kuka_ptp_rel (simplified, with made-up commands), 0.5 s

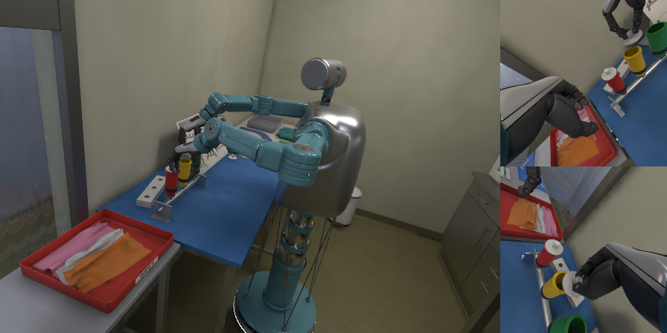R joints 92 -14 -83 57 62 -61 35, 530 195 251, 3 2 -100, 77 64 4, 7, tips 15 31 124, 21 55 126, 4 51 124. L joints 59 97 -55 123 75 -51 30, 421 417 257, 7 -1 -100, -99 8 -7, 40, tips 15 -19 124, 21 -74 126, 4 -74 126. Torso joints 382. Base. Camera 3 1214 724, 22 -88 -41, -93 -31 17

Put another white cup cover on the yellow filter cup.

R: PTP_REL {A1 -1.78, A2 -3.10, A3 -0.55, A4 -4.89, A5 -0.75, A6 2.21, A7 -1.69}
R: GRIP(0.0)
L: PTP_REL {A1 -0.01, A2 0.04, A3 -0.04, A4 -0.05, A5 0.06, A6 0.09, A7 -0.08}
